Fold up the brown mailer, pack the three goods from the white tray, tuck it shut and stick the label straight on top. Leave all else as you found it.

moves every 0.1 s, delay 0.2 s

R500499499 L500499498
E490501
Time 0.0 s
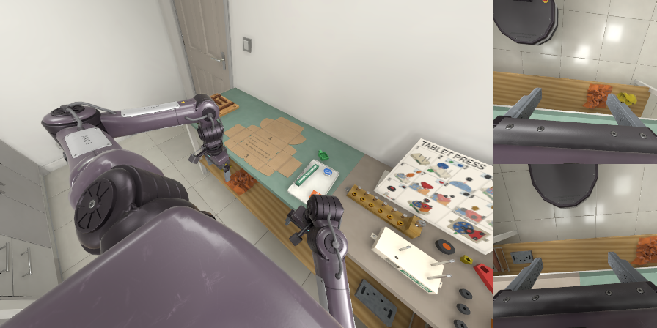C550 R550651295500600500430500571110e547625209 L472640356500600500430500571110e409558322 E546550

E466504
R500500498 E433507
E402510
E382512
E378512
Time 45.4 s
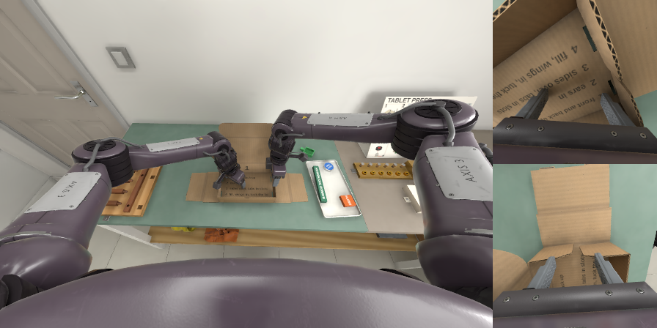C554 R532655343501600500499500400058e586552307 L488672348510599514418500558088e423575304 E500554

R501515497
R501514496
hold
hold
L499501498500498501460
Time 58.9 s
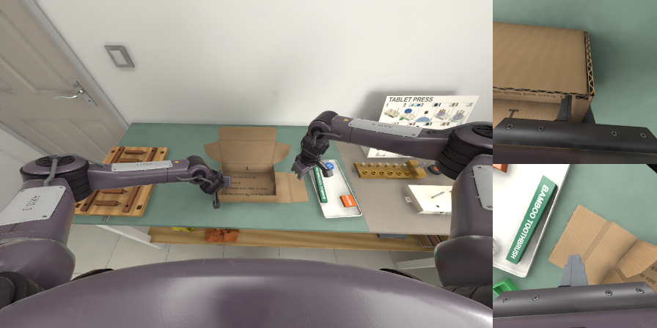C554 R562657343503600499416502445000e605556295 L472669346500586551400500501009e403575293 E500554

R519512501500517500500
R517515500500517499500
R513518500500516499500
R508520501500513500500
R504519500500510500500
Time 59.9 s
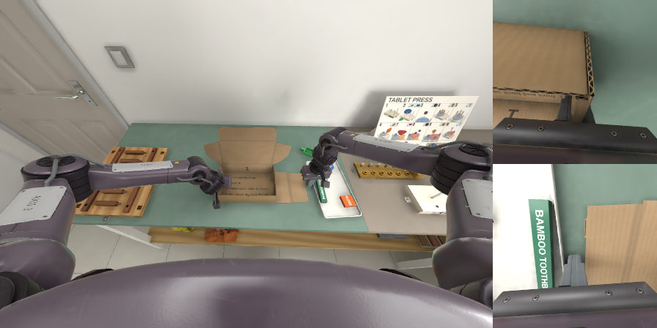C554 R575672343503600498400503492000e607564291 L472669346500586551400499501009e404576293 E500554

hold
R498499500
hold
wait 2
R499504499
R496507499
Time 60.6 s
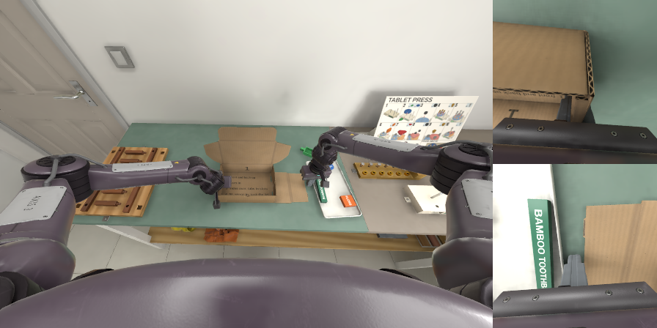C554 R575672343503600498400503492000e607564291 L472669346500586551400500501009e404576293 E500554

R492505500
R489503501
R488503500502500501500
R491502500506499501500
R493500500511499501500e514497488
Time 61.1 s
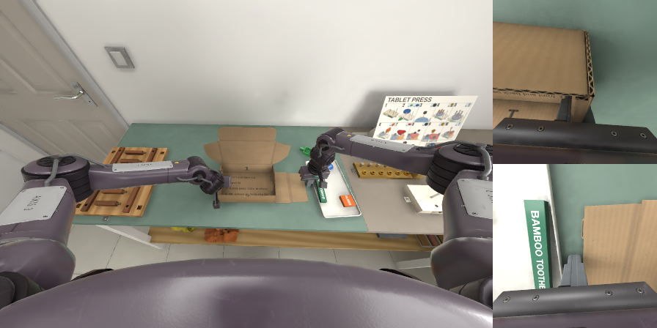C554 R573673343504600499400504493000e606565292 L472669347500586551400499501009e403576293 E500554

R493498500516500501500e519497482
R492495500518501502500e520497479
R491493500518502503500
R490492500514503504500
R490494499510503506500
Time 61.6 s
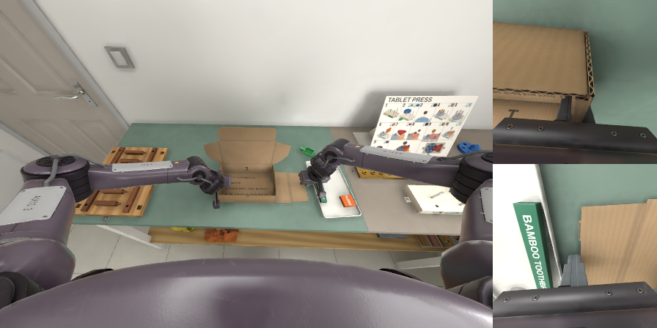C554 R573672343505598521400506495000e613563285 L472669347500586551400499501009e403576293 E500554

R490495500508503507500
R490494500508503508500
R492490500508500511500
R493486499507497514500
R490484499504494515500
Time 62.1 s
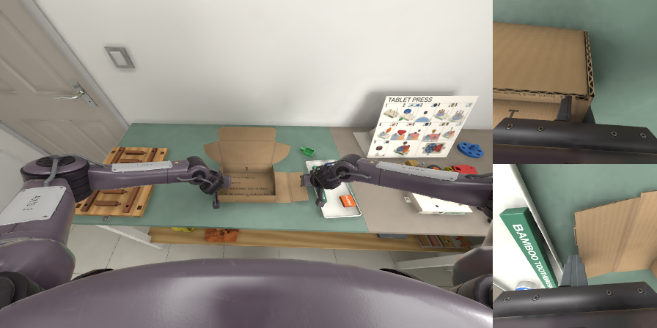C554 R571669343499591542400497504000e622563272 L472670347500586551400499501009e403576293 E500554

R486485500501491515500
R481489502501489514500
R477493504502488515500
R472497506501487516500
R467502505501488515500
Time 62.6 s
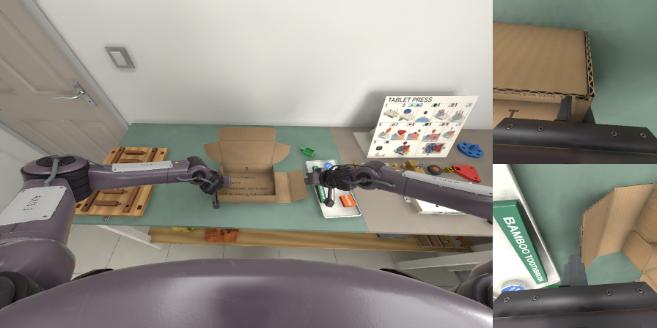C554 R567662344470584545405471490000e627560264 L472670347500586551400499501009e403576293 E500554

R469501504501493509500
R471497501500498502500e494503512
R472490500500503495500e493498515
R473484500500506489540
R474480500501507486540
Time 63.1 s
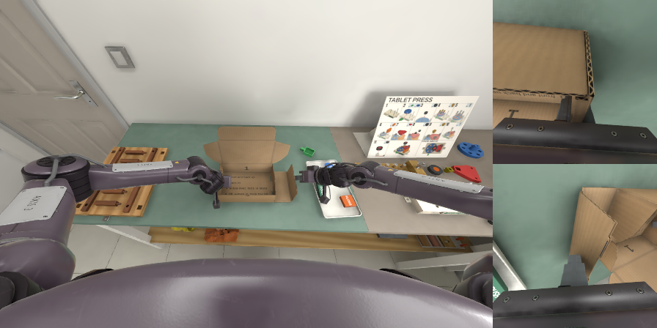C554 R554661346451577541413457478000e624563268 L472669347500586551400499500009e403576293 E500554

R474480500502508485540
R476485501502508485540
R479490500502508485540
R482494500502509485540
R484497500502508485538e460504539
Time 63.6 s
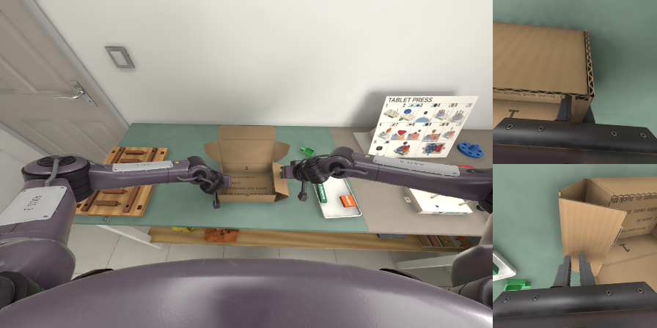C554 R541652346478585548403480490020e618562280 L472669347500586551400499500009e404576293 E500554

R491499501502505490500
hold
R502500500
hold
hold
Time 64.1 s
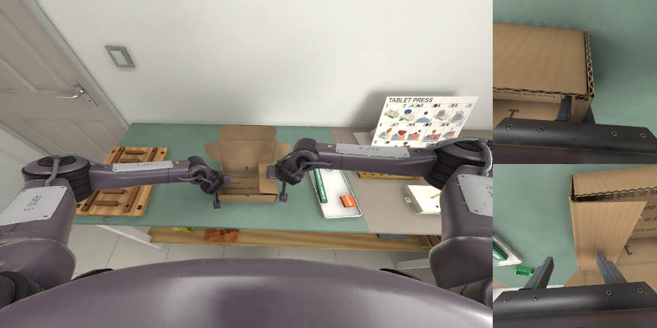C554 R535651346500586552400500500072e605563294 L472669347500586551400500500009e404576293 E500554

hold
R497509501500500500522
R494518502
R495522502
R498523501
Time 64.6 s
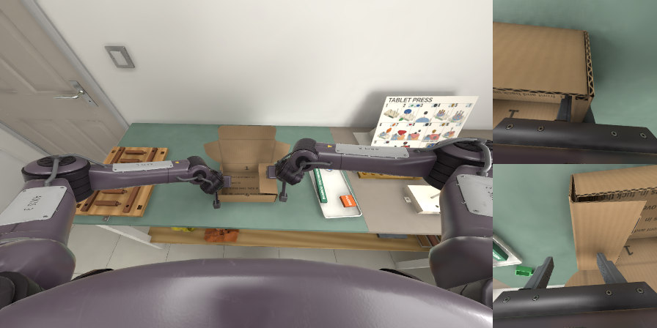C554 R534652346500586552400499500072e604564294 L472669347500586551400499500009e404576293 E500554

R502523500500500498500e493506504
R505521500500501497500e493506504
R508518500500502497500
R507515500499502497460
R502510500500500499460
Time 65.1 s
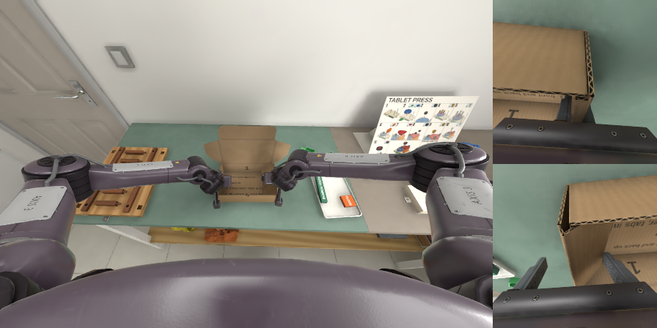C554 R534664347502586552400501501095e600569296 L472669347500586551400500500009e404576293 E500554

R497505500500498502460
R496503500500498502500
R495503500500499502500
R495502500501500501460
R496502500501500500460
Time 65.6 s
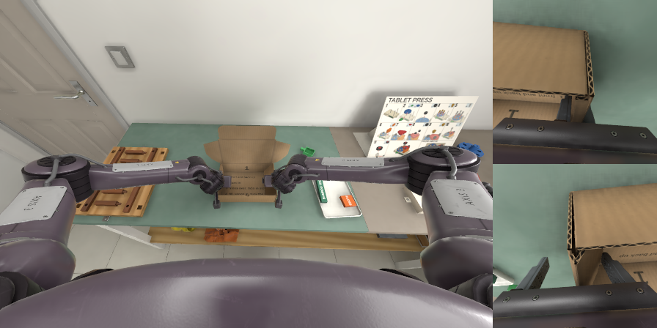C554 R533668347501586551400501500074e600571296 L472669347500586551400499500009e404576293 E500554

R497502500501500500460
R498503500501501500460
R499503500501501499460
R501503500500501499461
hold
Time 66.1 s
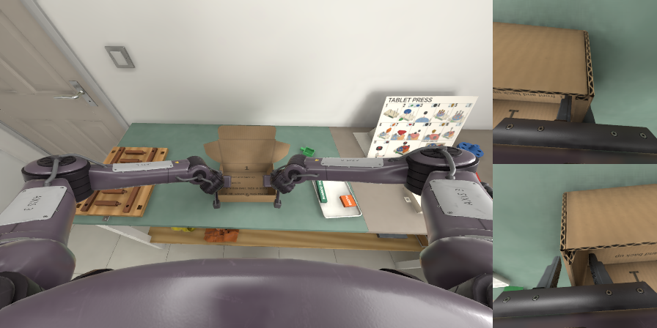C554 R532668347499586551400499500039e599571296 L472669347500586551400499500009e404576293 E500554

hold
R504503500501500499500
hold
hold
hold
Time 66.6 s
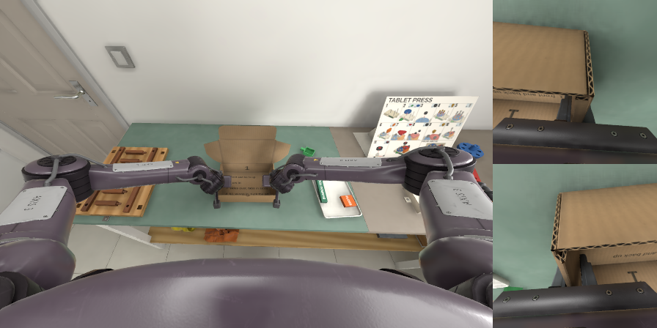C554 R532668347500586551400499500015e599571296 L472669347500586551400500501009e404576293 E500554

hold
hold
hold
hold
R501502500500500500510
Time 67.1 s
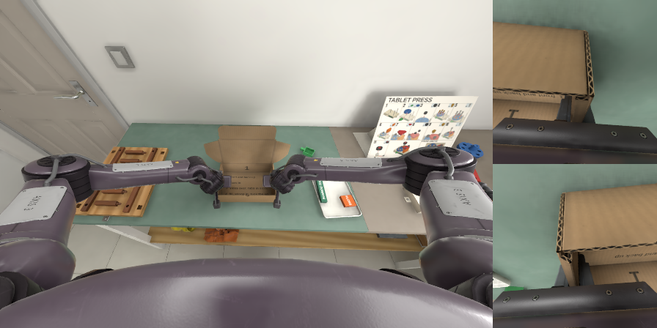C554 R532668347500586551400500500010e599571296 L472669347500586551400500501009e404576293 E500554

R503502500500500500507
R504502500
R505503500
R505506500
R504510500
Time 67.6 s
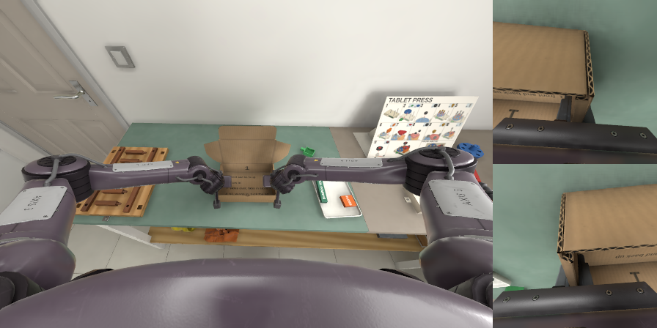C554 R533669347500586551400500500016e600571295 L473669347500586551400500501009e404576293 E500554

R505512500e498501501
R505514500
R506516500
R506517501
R506518501
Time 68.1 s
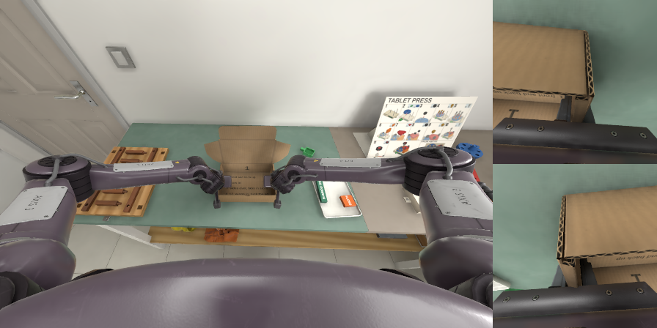C554 R533670347500587550400499500016e599572296 L473670347500586551400500501009e405576294 E500554

R506519501
hold
hold
R504513502
R502508502505500499484
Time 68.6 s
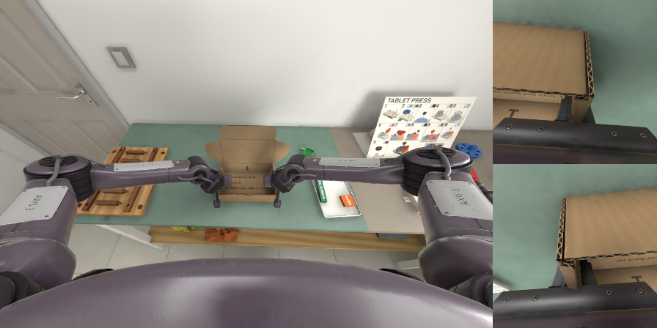C554 R533671347500588548400499500016e599572297 L473670348500586551400500501009e405576295 E500554

R500505502
R499505502
R498505502
R499506501
R499506501502500499500
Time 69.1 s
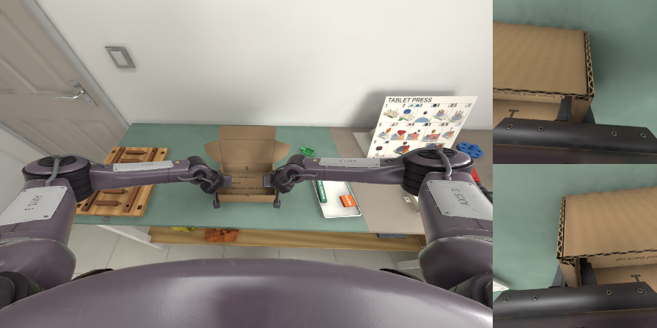C554 R532670347499587550400499500011e599572296 L472670347500586551400499501009e404576294 E500554

hold
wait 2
R499502501
R499499501502500500510
R501498501502500500507
R503497501e502496500
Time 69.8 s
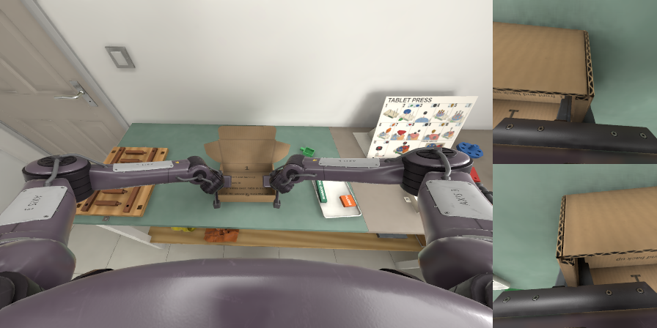C554 R532670347500587550400500500009e598572296 L472670347500586551400499501009e404576294 E500554

R505498501e503495500
R505501500
R505505500
R504509500
R504511500
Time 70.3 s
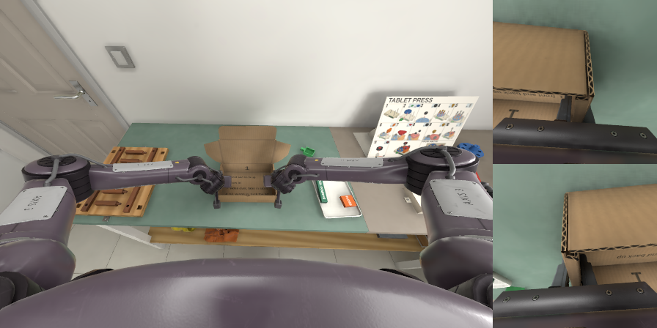C554 R533669347500586551400500500016e600571295 L473670347500586551400500501009e404576293 E500554

R504514500
R505517500
R505520500
R506522500
R506522500
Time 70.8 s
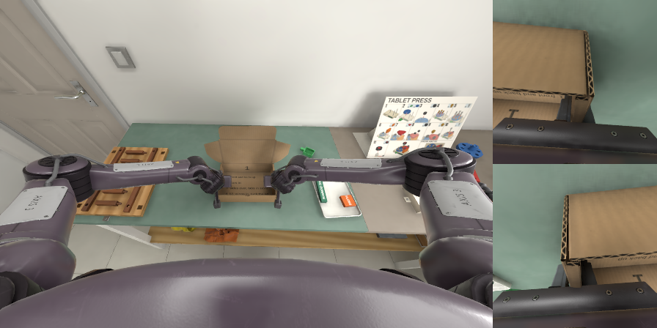C554 R533671347500587550400499501016e599572296 L473670348500586551400500501009e405576294 E500554

R506522501
R506521501
R503514502
R499507502505499499484e497501502
R497505502
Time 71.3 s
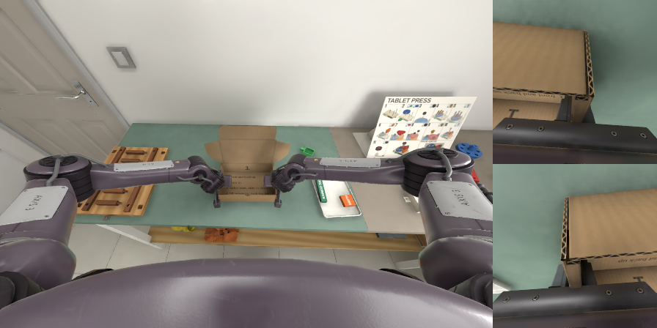C554 R534671347500588548400499501016e599572297 L473670348500586551400500501009e405576295 E500554

R497504502
R497504501
hold
hold
hold
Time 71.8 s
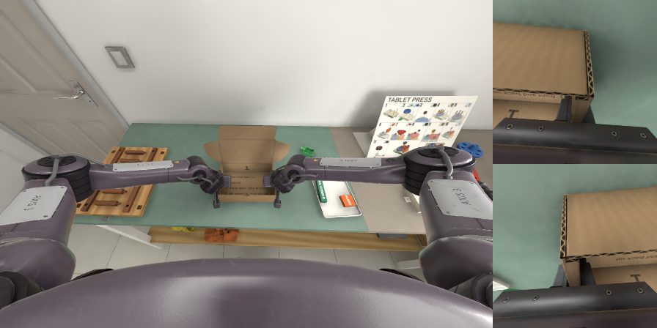C554 R532670347499587550400500499010e598571297 L472669347500586551400499501009e404576294 E500554

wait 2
L501503500501500500525
L501500501
hold
L501497500
L500486499501501500500
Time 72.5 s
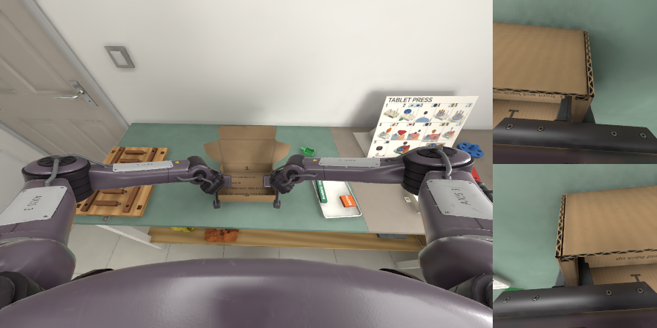C554 R532669347501587550400500500009e598571296 L472669347500586551400499501009e404576293 E500554

L500472497501503499536
L497462496502508498500
L494460497503513496500e471474484
L490468499504516495500e470475477
L488478501504516496500e469482473
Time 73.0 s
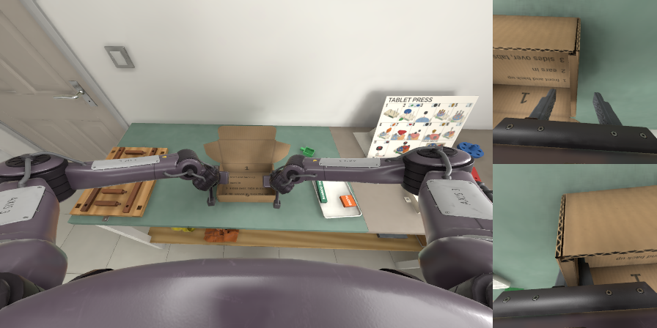C554 R532669347500586550400500500009e598571296 L471654345509584554401503513066e394568288 E500554

L486486502504516496500e475487472
L485490504505517495500
L484492504505517495500
L483493503505517495500
L483494503505517495500
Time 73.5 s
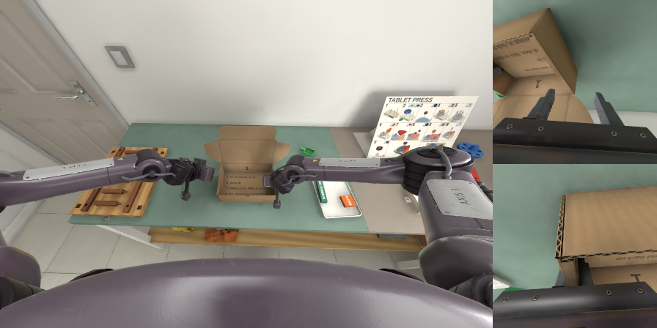C554 R532670347501586551400501500009e598571296 L463645347534577554410509544066e381560272 E500554

R498507500501500501500 L483494503504516495500
L483494503504516496500
L483494503505517496500
L484494505505517495500
L486494507504516495500
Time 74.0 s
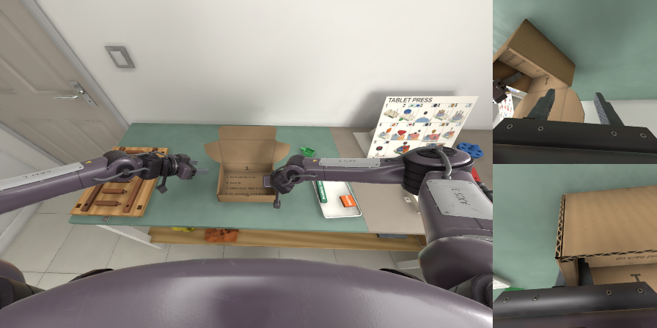C554 R532670347501586551400501500009e598571296 L453642349556569546430510571066e376558262 E500554

L490495511504516495500
L493496516504517496500
L497496522504517496500e514500529
L501497526504516495500
L502498528505516495500
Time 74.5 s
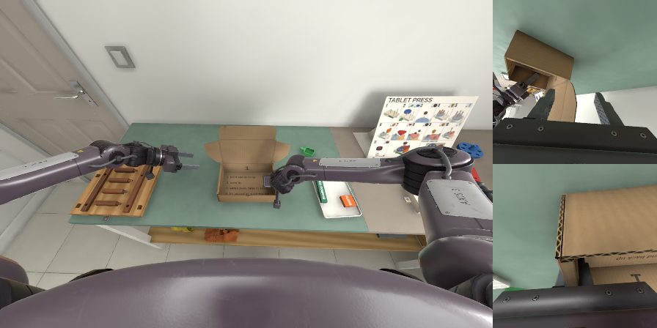C554 R533670347501586551400501500009e599571296 L448639356575560530457509590066e379558270 E500554

L502499528505516496500
L504500527504515496500
L507500524504514496500
L512501518503512497500
L518503512503509498500
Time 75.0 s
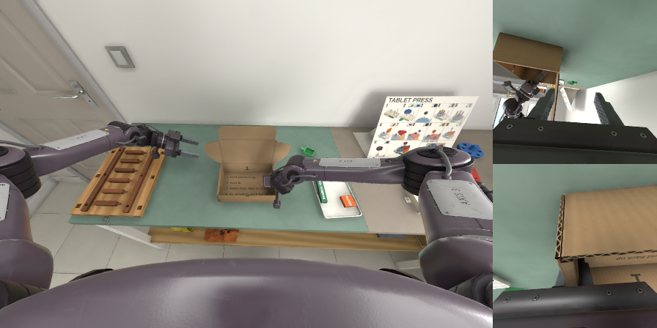C554 R533670346501586551400501500009e599571296 L449639370585551512484504599066e391561286 E500554

L523504506502507498500
L525506500501505499500
L522505497501503499500
L516503494501502499500
L509501487
